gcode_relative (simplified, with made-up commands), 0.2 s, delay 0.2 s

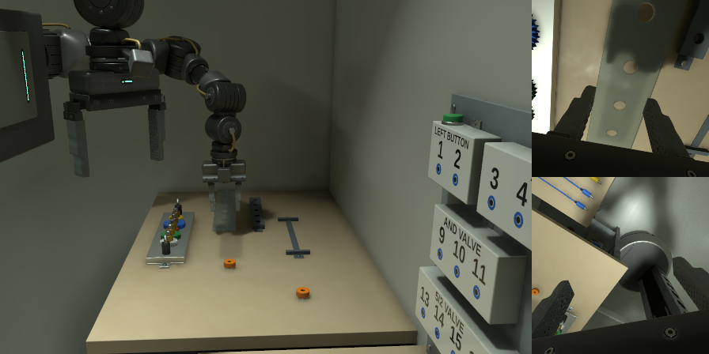R 419 -223 356, 0 0 -100, -59 -80 0, 110. L 479 365 89, 1 1 -100, 99 12 1, 54. Base. Camera 654 -881 517, -5 96 -27, 100 6 0

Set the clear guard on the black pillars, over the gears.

T2 G91 G1 X-45.3 Y-5.5 Z4.5 A0.0 B0.0 C0.0 S43.9
